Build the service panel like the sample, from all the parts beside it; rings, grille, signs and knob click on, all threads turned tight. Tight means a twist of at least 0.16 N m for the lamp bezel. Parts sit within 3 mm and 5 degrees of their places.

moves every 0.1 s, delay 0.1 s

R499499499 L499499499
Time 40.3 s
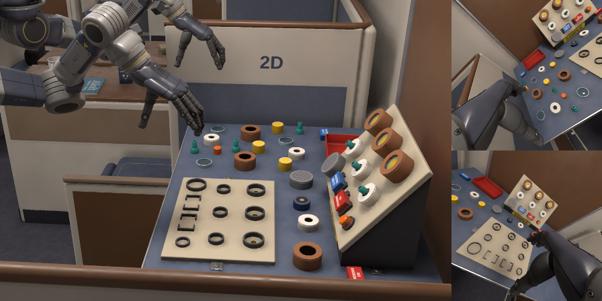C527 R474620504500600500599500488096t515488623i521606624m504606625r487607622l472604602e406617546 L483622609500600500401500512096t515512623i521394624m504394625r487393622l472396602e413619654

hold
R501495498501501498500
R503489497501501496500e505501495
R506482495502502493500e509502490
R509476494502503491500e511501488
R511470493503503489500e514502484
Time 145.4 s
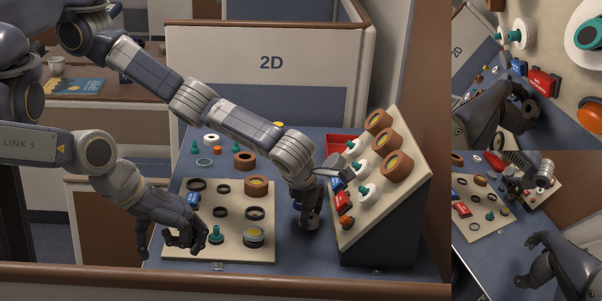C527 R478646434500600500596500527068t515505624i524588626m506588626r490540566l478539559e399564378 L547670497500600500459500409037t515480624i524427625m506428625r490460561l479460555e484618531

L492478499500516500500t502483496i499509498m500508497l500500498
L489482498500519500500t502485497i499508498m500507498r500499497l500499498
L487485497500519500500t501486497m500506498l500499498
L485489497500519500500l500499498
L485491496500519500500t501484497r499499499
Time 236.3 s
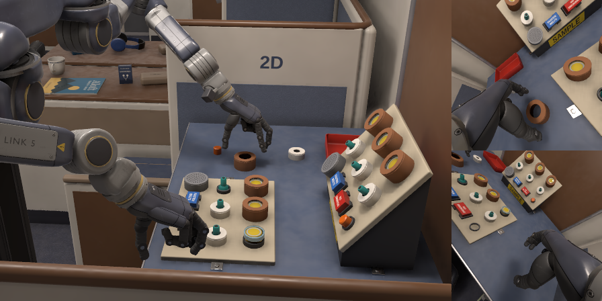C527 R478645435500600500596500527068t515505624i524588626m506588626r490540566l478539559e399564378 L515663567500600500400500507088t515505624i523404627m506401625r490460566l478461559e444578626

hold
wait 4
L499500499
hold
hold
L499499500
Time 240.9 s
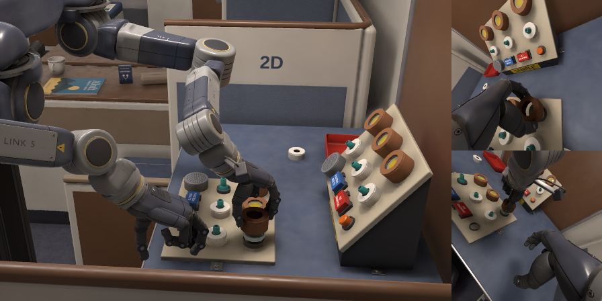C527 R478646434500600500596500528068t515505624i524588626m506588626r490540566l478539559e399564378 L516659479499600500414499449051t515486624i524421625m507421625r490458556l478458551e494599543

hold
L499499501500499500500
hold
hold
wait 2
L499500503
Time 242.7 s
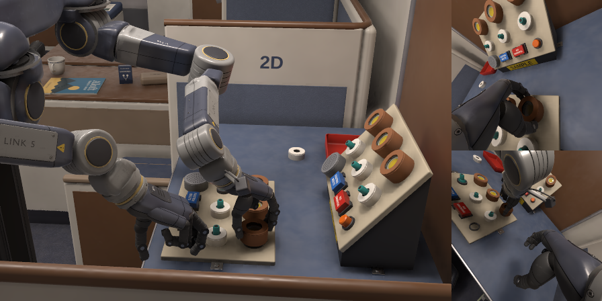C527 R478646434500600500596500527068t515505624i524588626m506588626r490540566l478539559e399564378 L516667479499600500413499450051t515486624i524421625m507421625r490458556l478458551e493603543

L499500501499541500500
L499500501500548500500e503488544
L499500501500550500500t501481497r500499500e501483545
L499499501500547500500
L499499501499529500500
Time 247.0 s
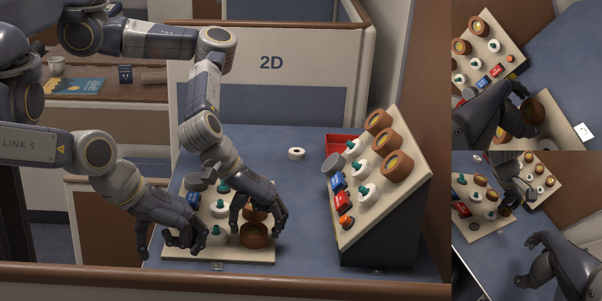C527 R478646434500600500596500527068t515505624i524588626m506588626r490540566l478539559e399565378 L517667479499600500400499507066t515495625i524413625m507413625r490460566l479461559e495597558

L501500505500492500500t500499500
L503500508500485500500
L511500519500482500500
L521500530500482499500t500498500e499501512
L531500523500482499500e500499502
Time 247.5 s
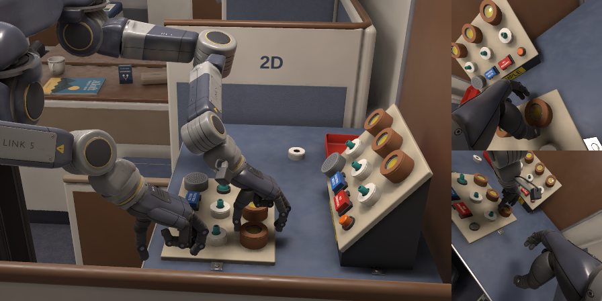C527 R478646434500600500596500528068t515505624i524588626m506588626r490540566l478539559e399565378 L521667485499600500401499485071t514499624i524413625m507413625r490460566l479461559e495598557

L536499506500481500500t502491500e501499483
L525499484500481500500t506492501
L511499471500481499500t508495501
L501500478500482500500t508501501
L496500490500483500500t506505500
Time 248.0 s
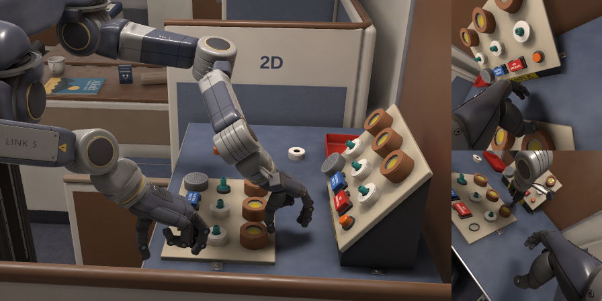C527 R479646434500600500596500528068t515505624i524588626m506588626r490540566l478539559e399565378 L533667482499600500412499452058t515487624i524413625m507413625r490460566l479461559e494599547

L485499489500489499500t501504500
L471499482t498503500e495501480
L461500493t497502500e498502495
L460500509e501505511
L476502512t499501500e502503512
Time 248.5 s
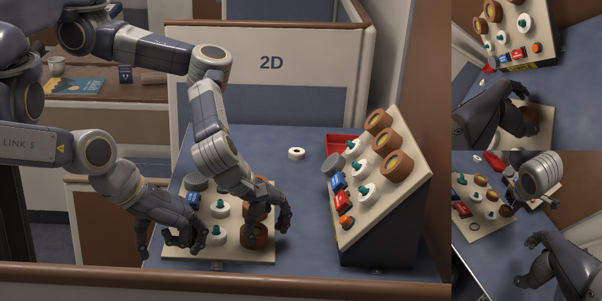C527 R478646434500600500596500528068t515505624i524588626m506588626r490540566l478539559e399565378 L520667477500600500419500442064t516492625i524413625m507413625r490460566l479461559e492601537

L493503507e501501505
Le500501501
hold
hold
hold
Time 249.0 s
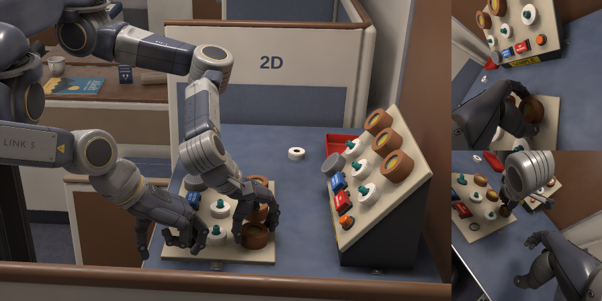C527 R478646434500600500596500528068t515505624i524588626m506588626r490540566l478539559e399565378 L517668479499600500419500442065t515493625i524413625m507413625r490460566l479461559e493602540

L499500501t500496500i500504500m500504500
L499501501i500505500m500505500
Lt500496500i500505500m500505500
Lt500496500i500505500m500505500
Lt500496500i500505500m500505500
L499499501499502500500t500496500
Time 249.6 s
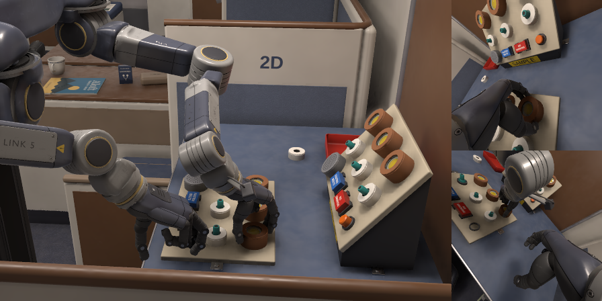C527 R478646434500600500596500528068t515505624i524588626m506588626r490540566l478539559e399565378 L516669479499600501419500442054t515488625i524419625m507419626r490460566l479461559e493602540

L499499501499515500500i499502500m500502500
L499499501500530500500t500487498i499506499m500506498r500500497l500500498
L499499501500537500500t501478496i499510498m500510497e506488531
L499499501500537500500t501477496i499511499m500511497r500500497l501500497
L499499501500537500500t501476496i499513499m500513497r500500497l501499497
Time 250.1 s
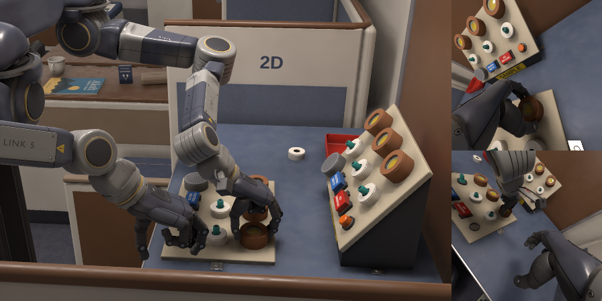C527 R478645434500600500596500528068t515505624i524588626m506588626r490540566l478539559e399565378 L517669479499600500402499482050t516486624i524421625m506421625r490460564l479461558e495600549

L499499501500537500500t500476496r500500497e501488534
L499499502499537500500r500500497l500500498
L499499502499537500500r500500497l500500498e498486531
L499499502500537500500t500478496i499511498m499512497l500500498
L498499501500537500500t499480497m499511498r500499497l500499498
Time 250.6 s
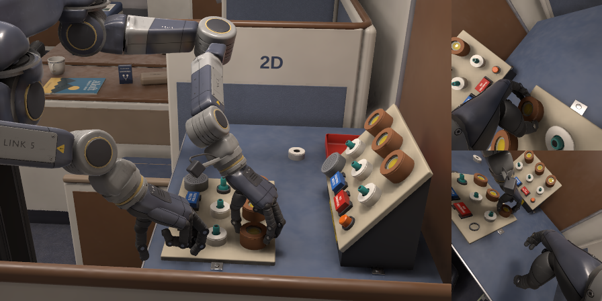C527 R478646434500600500596500527068t515505624i524588626m506588626r490540566l478539559e399565378 L516669479500600501414499550050t516486624i524421626m507421625r490460560l479460554e495593567

L498499502500534500500t499481497i499510499l500499498e499480511
L498500502500532501500t498482497i499510499m500510498
L499499501500528501500t497483497r500499499l500499499
L499499501500523500500t495483497l500499499
L499499501499515500500t494483497i499511498e501500502
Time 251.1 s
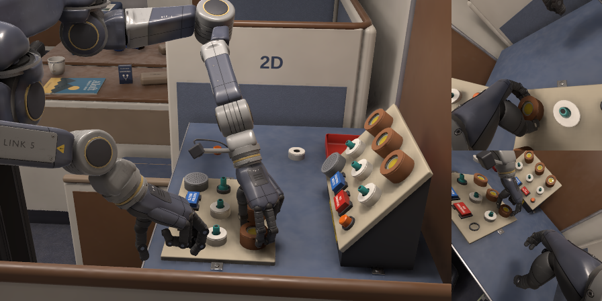C527 R478646434500600500596500527068t515505624i524588626m506588626r490540566l478539559e398565378 L517669479500600501456499590050t519485625i524420626m505421626r490459557l478459552e494583573

Lt492483497m502510498r499499499
L499499501500502500500t490483497
Lt489483497r499499499
Lt488483497i500510499
L499499501500507500500
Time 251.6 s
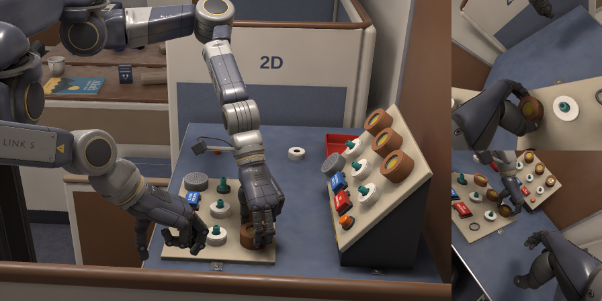C527 R478646434500600500596500528068t515505624i524588626m506588626r490540566l478539559e399565378 L517669479500600501463499593049t521485625i523421625m505422626r490458556l478458551e494583573

L499499502500516500500t487483497m501509498
L499499502500516500500
L499499502
hold
hold
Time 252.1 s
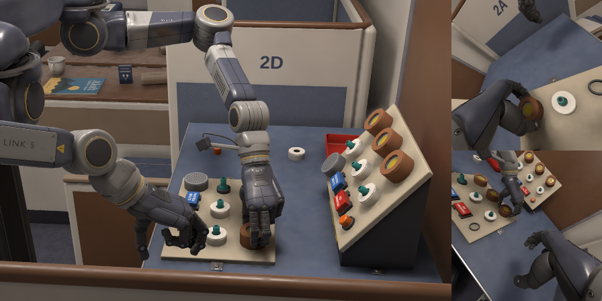C527 R478646434500600500596500527068t515505624i524588626m506588626r490540566l478539559e399565378 L516669479500600501478499597050t522486625i524421625m505422626r489457556l478458551e493588574

Lt493489498i500507499m501506498
L499498502t497497500i500502500m501502500
Lt500501500i500499500m500499500
Lt499502500i500498500m500498500
Lt499503500i500497500m500497500
L498497501t499504500i500496500m500495500r500500501
L499486501t496511500i500488500m501487500r501502503l500501501
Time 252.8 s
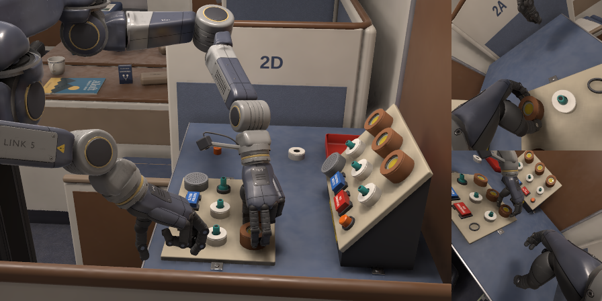C527 R478646434500600500596500528068t515505624i524588626m506588626r490540566l478539559e399565378 L517668480500600501479499598055t523488625i524418625m505419626r489457556l478458551e493588575

L500476505t494509500i500491500m501490500r500502506l501502505
L506479523500497500500t494507500r500501504l500502504e494486520
L512488541500493500500r500500503l501501506e489490532
L516495550500489500500t498501500r500500502e484493537
L516499552500487500500r500500502l501501504e482495536
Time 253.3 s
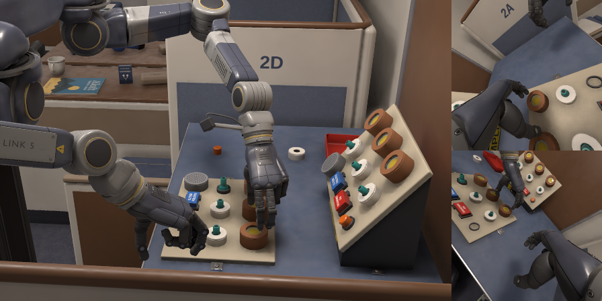C527 R478646434500600500596500528068t515505624i524588626m506588626r490540566l478539559e399565378 L520660489500600501474499597076t517498625i524408626m506408626r490459561l478460556e491583583

L516500552500486500500r500500502l500500502e480493534
L516500551500485500500t499499500r500500502l500500501e480492530
L516499551500484500500r500500502e479492528
L516499551500483500500r500500502e480494524
L516500551500483500500e481494520
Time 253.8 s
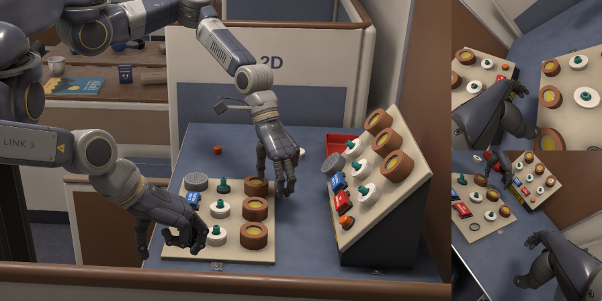C527 R478645435500600500596500528068t515505624i524588626m506588626r490540566l478539559e399565378 L529660517500600500449500586076t515498625i524408626m506408626r490459565l478461559e480579601

L516500551500484500500e481494519
L516499551501484500500
L516499551501483500500
L516500550500484500500e485499512
L516499550500485500500e485500511
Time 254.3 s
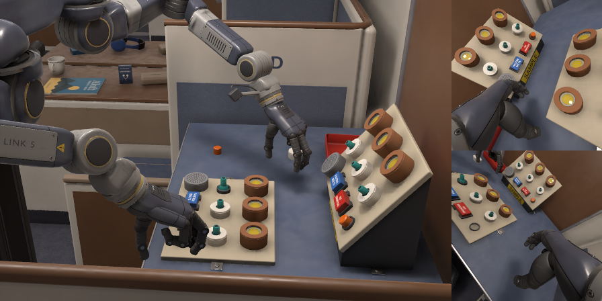C527 R478646435500600500596500527068t515505624i524588626m506588626r490540566l478539559e399565378 L538660545499600501425499566076t515498625i524408626m506408626r490459566l478461559e469576612

L516499551500486499500e486502510
L516499551500487499500e488506509
L515500548500489500500e491510507
L513501543501492500500e493510505
L509504530501496500500
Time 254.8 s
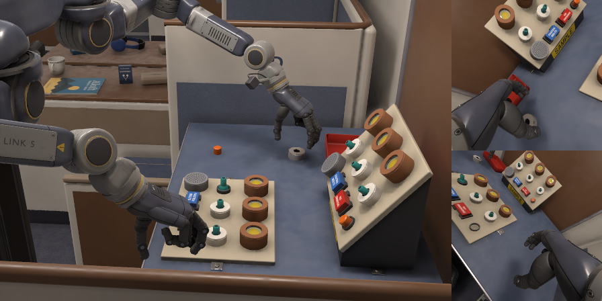C527 R478645435500600500596500528068t515505624i524588626m506588626r490540566l478539559e399565378 L547660572500600500410500544076t515498625i524408626m506408626r490459566l478461559e461579618

L505508515
L501509505
L499507501
L499504500
hold
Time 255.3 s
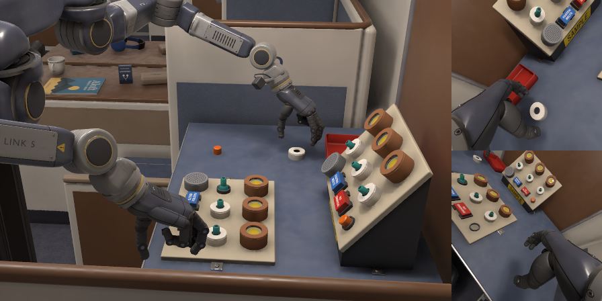C527 R478645435500600500596500527068t515505624i524588626m506588626r490540566l478539559e399565378 L550664581499600501409499541076t515498625i524408626m506408626r490459566l478461559e460584619

hold
hold
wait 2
L499499498
hold
L499499499
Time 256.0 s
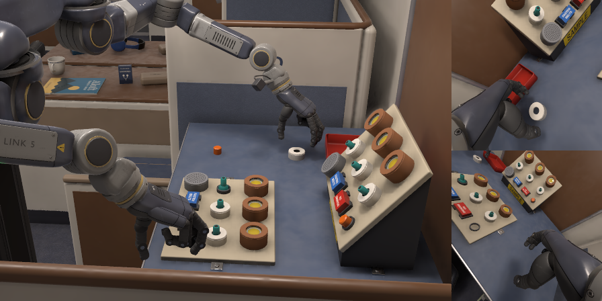C527 R478645435500600500596500527068t515505624i524588626m506588626r490540566l478539559e399565378 L550664581500600501409499541076t515498625i524408626m506408626r490459566l478461559e460584619

hold
hold
L499508500t500493500i500508500m500508500
L499516499t500490500i500511500m500511500
L499519499t500490500i500511500m500512500
L499516500t500490500i500511500m500512500e504509497
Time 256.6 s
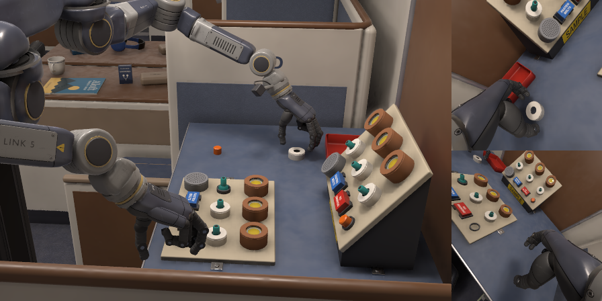C527 R478645435500600500596500527068t515505624i524588626m506588626r490540566l478539559e399565378 L550669580499600501409499541060t515491625i524416626m506416626r490459566l478461559e460587618

L499510501t500491500i500511500m500511500
L499505500t500491500i500505500m500506500
Lt500498500i500504500m501504500
Lt500499499i500503499m500503499
L499500500t501492498i499507499m500507498r500500498l501500499
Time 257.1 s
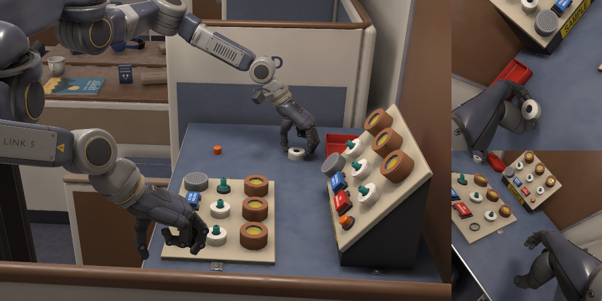C527 R478645435500600500596500527068t515505624i524588626m506588626r490540566l478539559e399565378 L550673580500600501409499541041t515482625i524426626m506427626r490459566l478461559e461589618

Lt501483496i499509498m500509497r500500497l501500497
Lt501480496i499510498m500509497
L499498500t501479496i499511498m500510497r500500497
L498489500r500500497l500500498
L496478499t502480496l501500498
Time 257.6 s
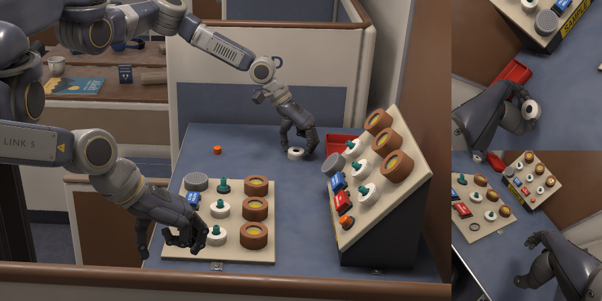C527 R478646435500600500596500527068t515505624i524588626m506588626r490540566l478539559e399565378 L550673580499600501409499541037t515481624i524428625m506430625r490460562l479461556e461589617

L487469495500505500500t502481496r500500497l500499498e491481507
L477465490500510500500t502483497i499509498m499508498l500499498e482481510
L466473485500515500500t502485497i499508498r500499497l500500498e477490512
L458484482500518500500t501486498m500507498l500499498e474498512
L456493481499519500500t501487498i499507499m500506498r500499498l500499498e476503510
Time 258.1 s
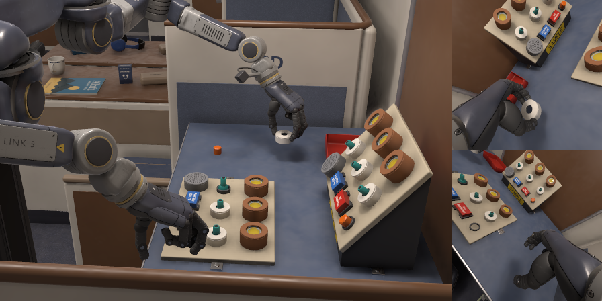C527 R478645435500600500596500528068t515505624i524588626m506588626r490540566l478539559e399565378 L539658575500600501417499556037t515481624i524429625m506430625r490459558l479460553e454581622

L456498480499519501500e477507509
L454500477500518501500r500499499l500499499e479505507
L452500475500517500500t501487498e480501506
L452500473499511500500t501488498m500505499r499499499e483493504
L454500469499504501500i499506499r499499499e488485503
